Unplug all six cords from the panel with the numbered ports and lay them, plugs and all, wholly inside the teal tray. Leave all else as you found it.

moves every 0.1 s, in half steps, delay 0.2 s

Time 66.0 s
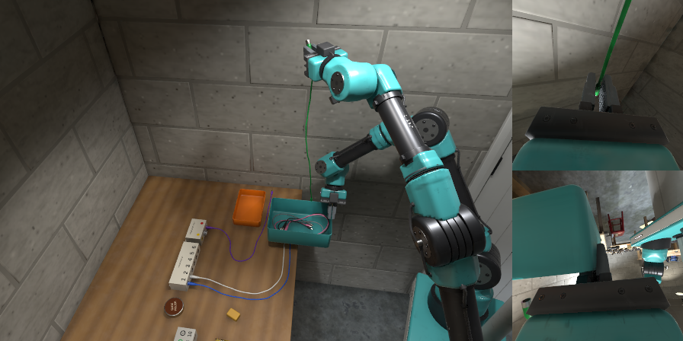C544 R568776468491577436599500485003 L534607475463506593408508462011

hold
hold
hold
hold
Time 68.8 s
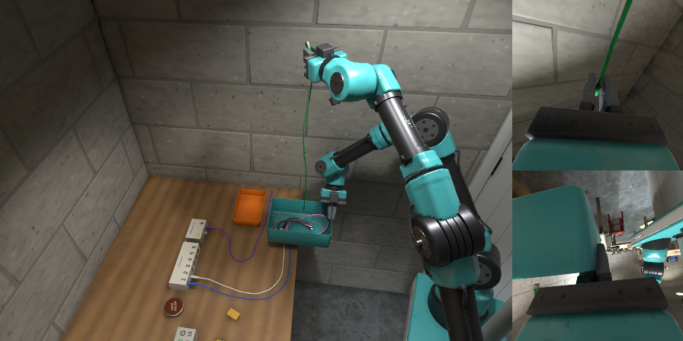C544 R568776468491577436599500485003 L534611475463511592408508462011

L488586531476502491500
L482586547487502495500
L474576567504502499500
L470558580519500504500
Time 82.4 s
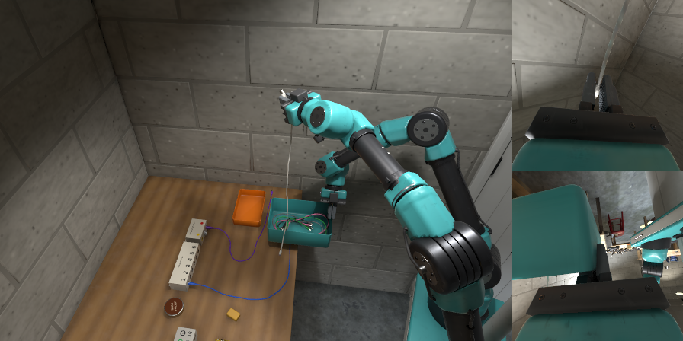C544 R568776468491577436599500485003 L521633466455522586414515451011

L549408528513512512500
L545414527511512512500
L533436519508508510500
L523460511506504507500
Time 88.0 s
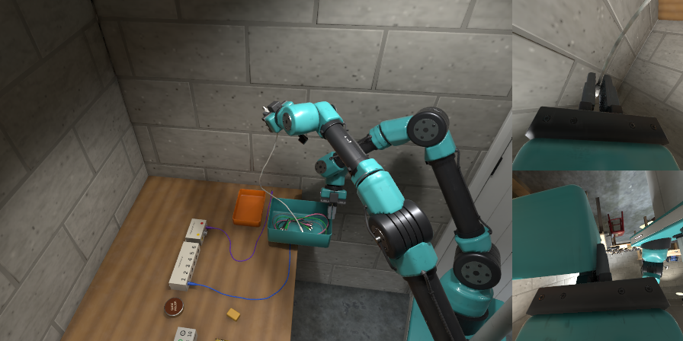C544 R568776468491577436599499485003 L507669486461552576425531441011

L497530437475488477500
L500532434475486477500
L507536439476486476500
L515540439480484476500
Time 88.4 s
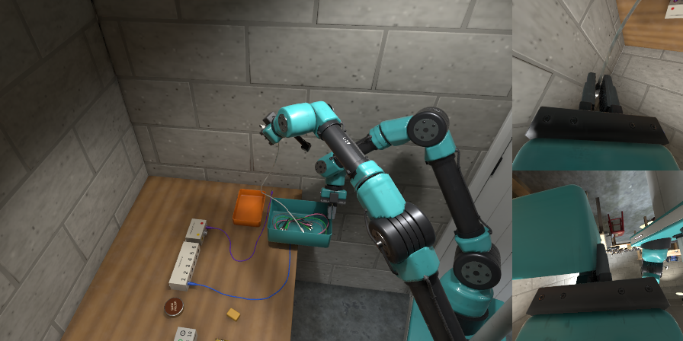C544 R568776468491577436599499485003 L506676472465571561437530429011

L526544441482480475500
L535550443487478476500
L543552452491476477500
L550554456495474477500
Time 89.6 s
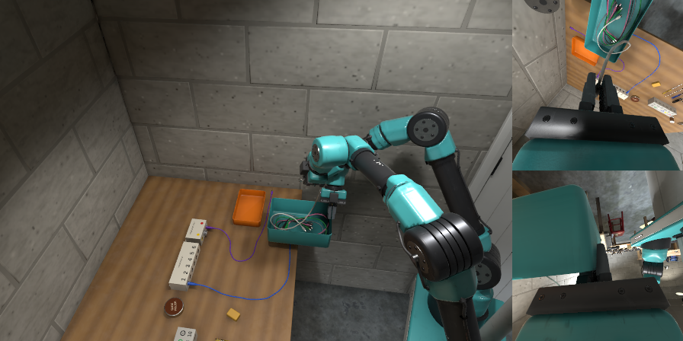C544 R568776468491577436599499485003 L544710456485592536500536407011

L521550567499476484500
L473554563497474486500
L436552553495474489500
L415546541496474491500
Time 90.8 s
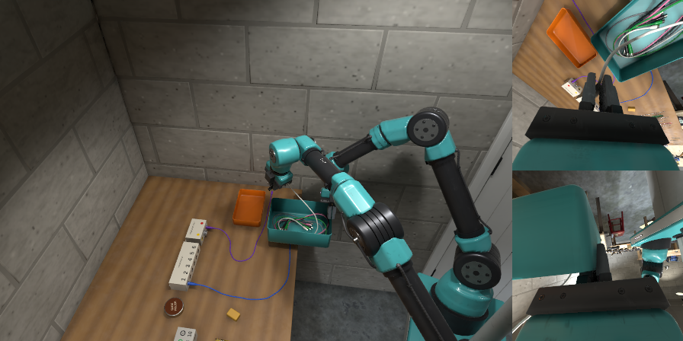C544 R568776468491577436599500485003 L510740476491598520557521421011

L567558477492470492500
L576566483490472492500
L564580486488476492500
L545594490484478493500
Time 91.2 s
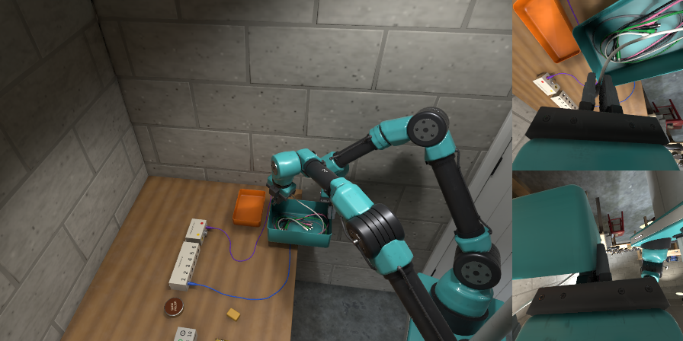C544 R568776468491577436599499485003 L521753470493599512575513435011

L520598496483484496500
L504594499481488498500
L496572499485492497500
L498544500492496500500
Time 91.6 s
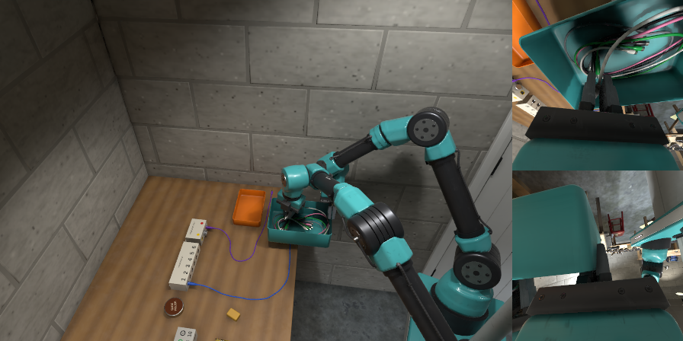C544 R568776468491577436599499485003 L526774469496600498583502444011

L498518498496498501500
hold
hold
hold
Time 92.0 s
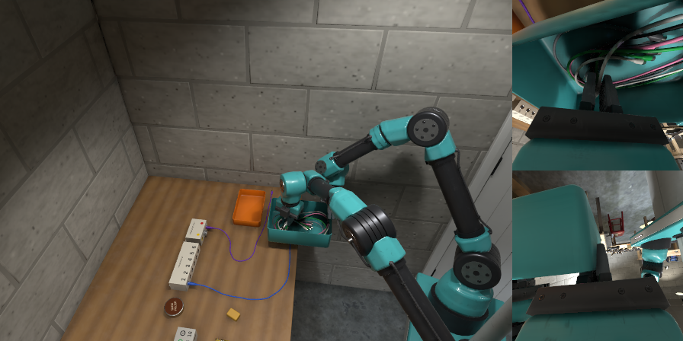C544 R568776468491577436599499485003 L526780469496600494584500446011

L500500500500500500510
hold
hold
hold
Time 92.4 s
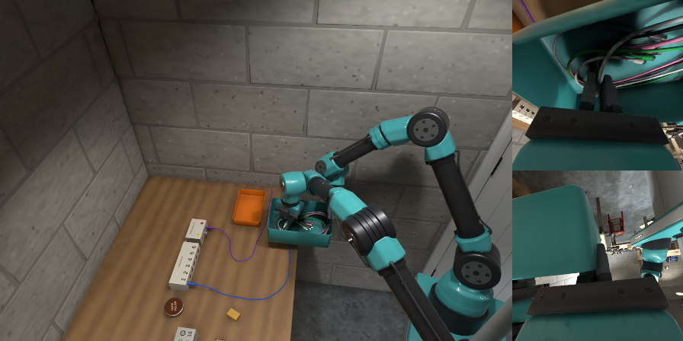C544 R568776468491577436599499485003 L526780469496600494584500446020

L498492500
L494478501
L490452502
L482426502
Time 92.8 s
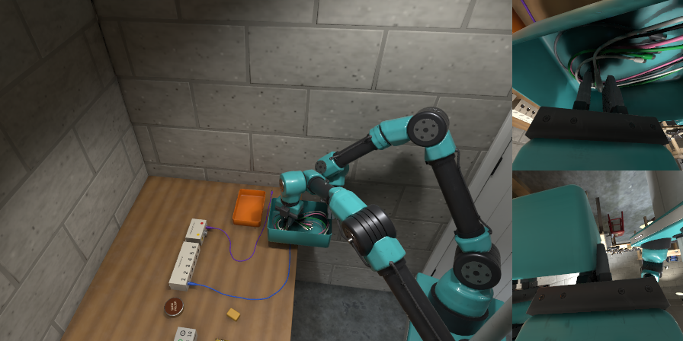C544 R568776468491577436599499485003 L525778469496600494584500446021

L467422489500506500500
L446442467498516502500
L427466446499524504500
L422492435497526505500
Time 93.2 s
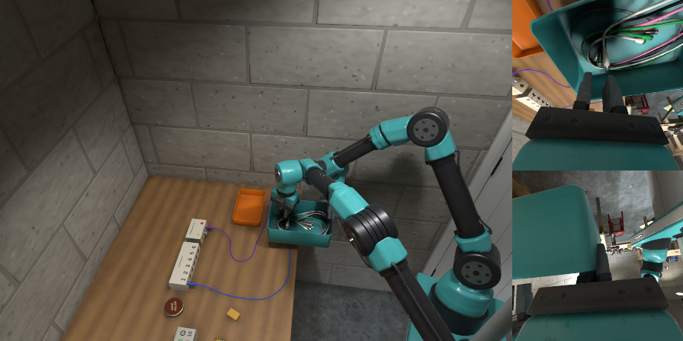C544 R568776468491577436599499485003 L518763466495600494581500441021

L419504428497530507500
L419510430497530507500
L417508428497530507500
L419510430497530507500
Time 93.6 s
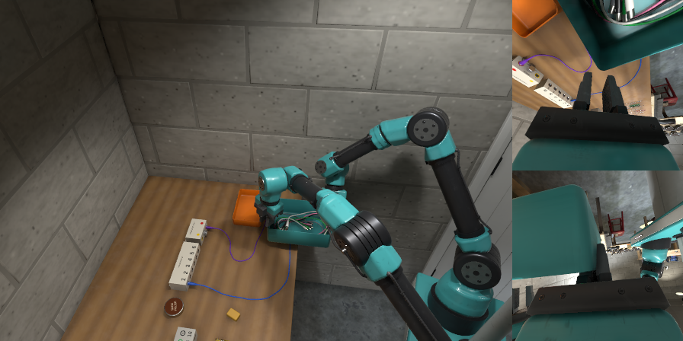C544 R568776468491577436599499485003 L500763451490599494566502425021

L421508429497530507500
L419508430497530505500
L419508428497530507500
L422510431497530507500
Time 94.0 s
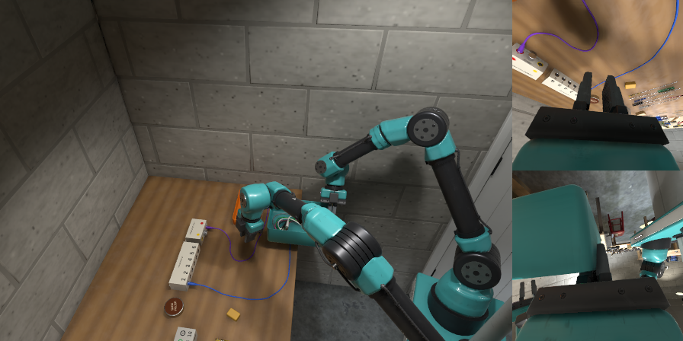C544 R568776468491577436599499485003 L482764435484599495547503412021

L419510430497532507500
L420510432497532507500
L421520439497530507500
L424538451497532507500
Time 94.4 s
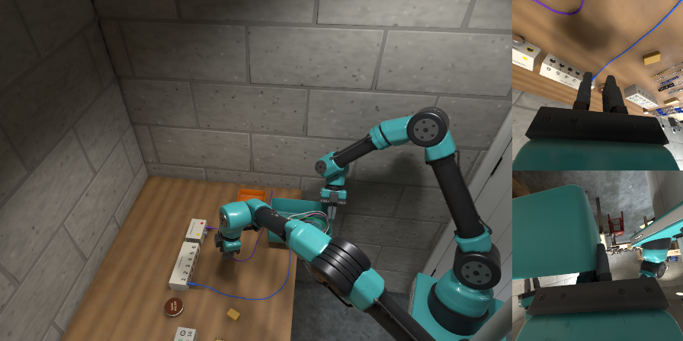C544 R568776468491577436599499485003 L464767419478598498524503403021

L429560466497534507500
L440578486497534507500
L449590501497530507500
L459584507497524507500
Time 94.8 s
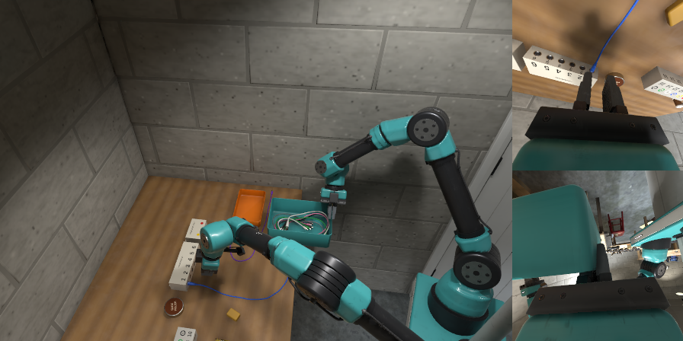C544 R568776468491577436599499485003 L449779412474597502498502400021

L465572508499516504500
L469558507500508502500
L475542506
L482530504
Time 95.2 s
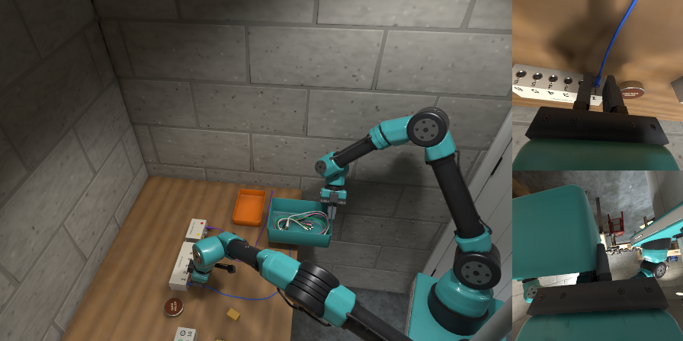C544 R568776468491577436599499485003 L441795413472596505485500401021

L488520503
L494508501
hold
hold
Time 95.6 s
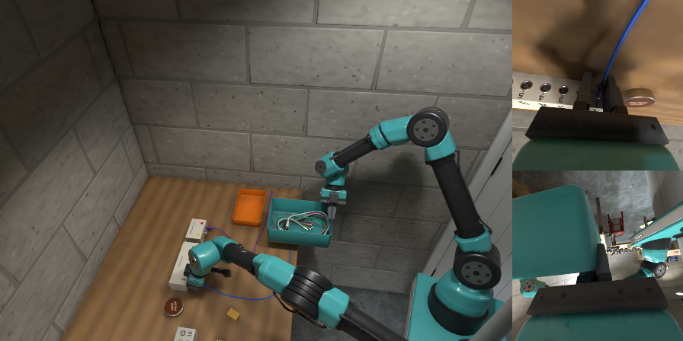C544 R568776468491577436599499485003 L438800414472596505485501401021

hold
L500500500500500500479
hold
hold
hold
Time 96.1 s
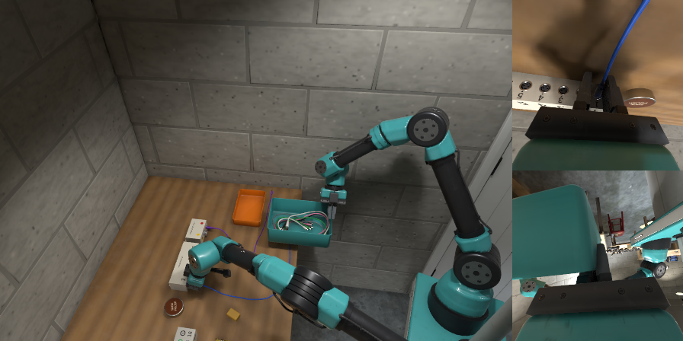C544 R568776468491577436599499485003 L438800413472596505486500401013

hold
hold
L507500505
L517500502
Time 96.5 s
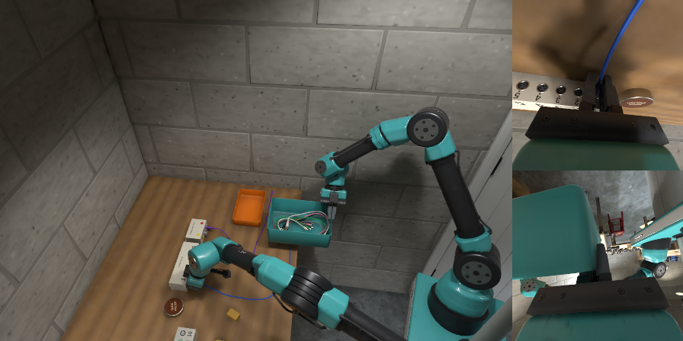C544 R568776468491577436599499485003 L438800413472596504486500401011

L529490500
L534474499502504502500
L526446496506508507500
L518418496510510510500
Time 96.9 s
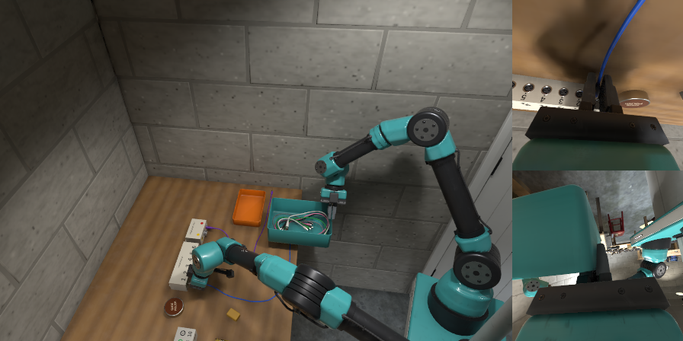C544 R568776468491577436599499485003 L442797413470595506484501401010

L517400504513512512500
L523400513511512512500
L533400521511512514500
L539406528513512514500
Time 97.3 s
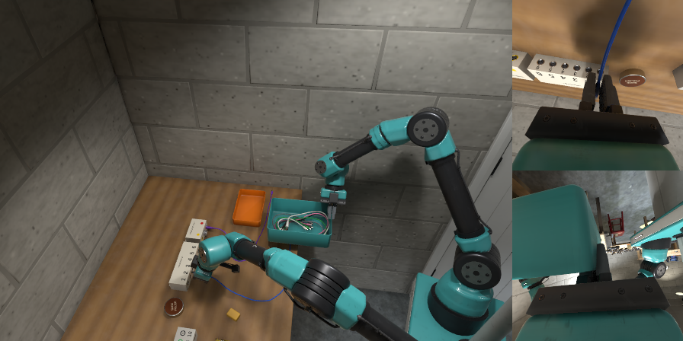C544 R568776468491577436599499485003 L447777414463592516476507403010

L544406533513512512500
L546408533511512512500
L548410533511512512500
L546412533513512512500
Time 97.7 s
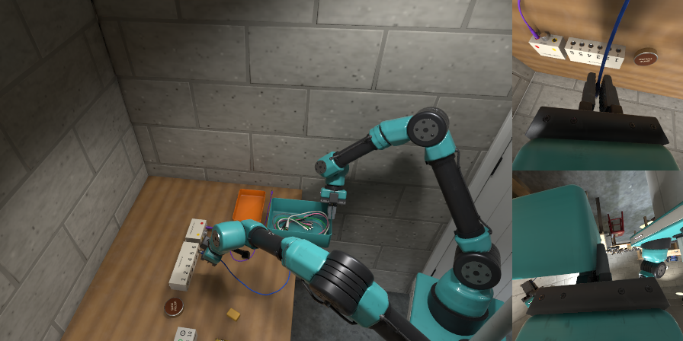C544 R568776468491577436599499485003 L456756421456585528466513407010

L546410533513512514500
L546410533511512514500
L548408534511512514500
L546410533511512512500
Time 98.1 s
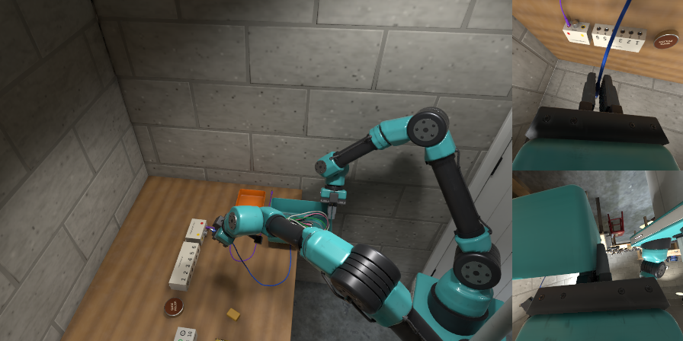C544 R568776468491577436599499485003 L467736428451578539456517412010

L546410533513512512500
L546410533513512512500
L548406534513512514500
L546410533511512514500
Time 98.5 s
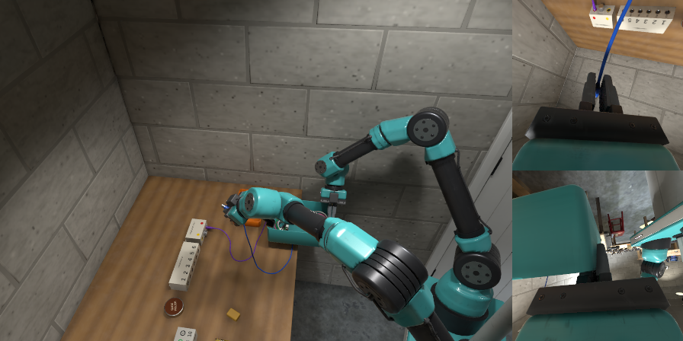C544 R568776468491577436599499485003 L477716435448569551447520418010

L548410533511512514500
L548410533513512512500
L548408534513512512500
L548408533511512514500
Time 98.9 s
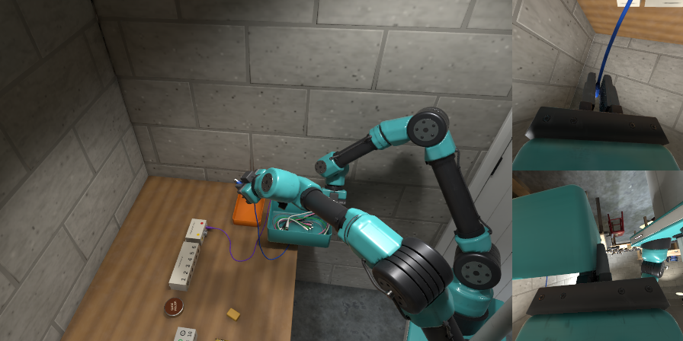C544 R568776468491577436599499485003 L488696443446558561438521425010

L548408533511512514500
L548408533513512512500
L548408534513512512500
L548408534511512514500
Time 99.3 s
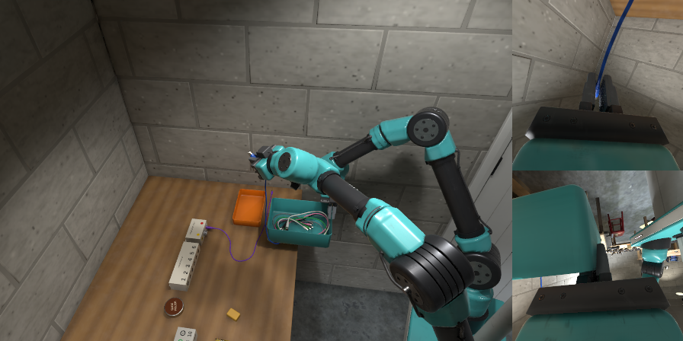C544 R568776468491577436599499485003 L499675450447547571429521433010

L548408533511512514500
L548408531513512514500
L550408532513512514500
L548410533511512514500
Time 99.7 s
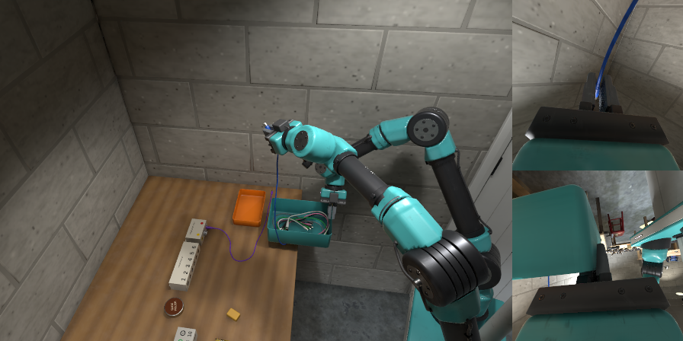C544 R568776468491577436599499485003 L510654458450535579421519442010

L550408532511512512500
L550408532511512512500
L548410533513512514500
L550406532513512514500
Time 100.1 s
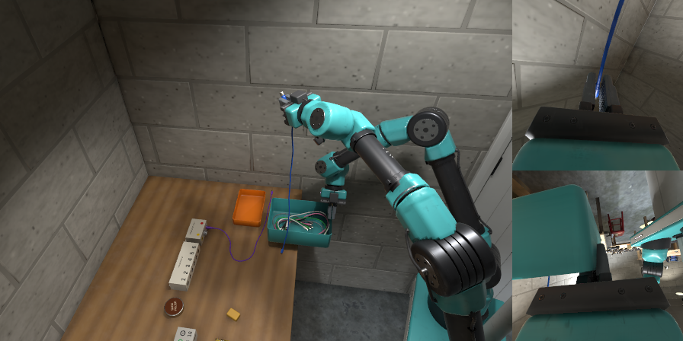C544 R568776468491577436599499485003 L521634465454523586415515450010

L548410531511512512500
L546414531511512512500
L538430524510510510500
L526454517508506507500
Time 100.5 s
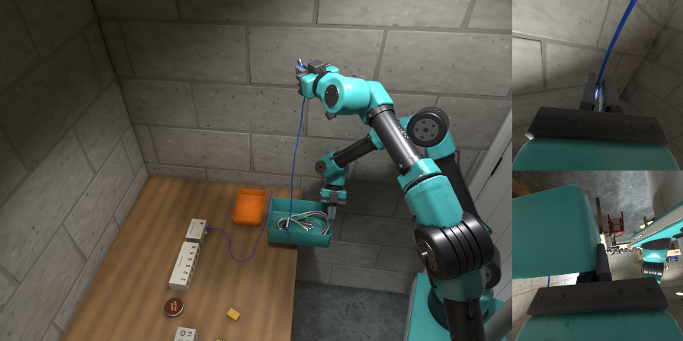C544 R568776468491577436599499485003 L531614472461512591409511460010

L512474508505502505500
L505490503
hold
hold
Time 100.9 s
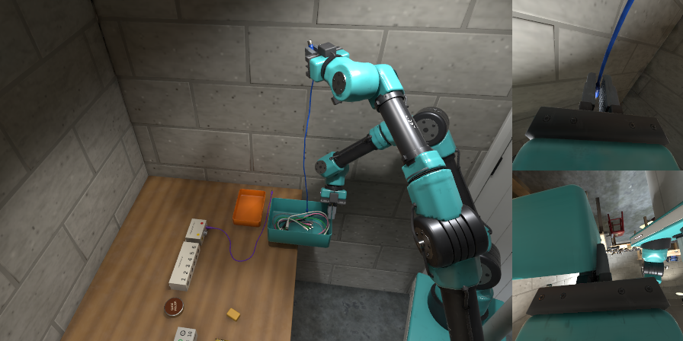C544 R568776468491577436599499485003 L535607474463506593408509462010

hold
hold
hold
hold
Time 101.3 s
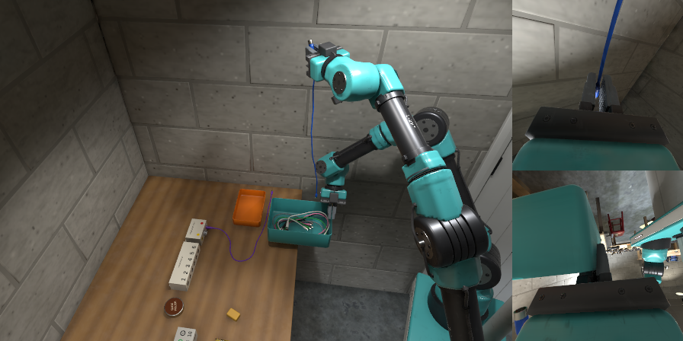C544 R568776468491577436599499485003 L535607474463506593408509463010

hold
hold
hold
hold
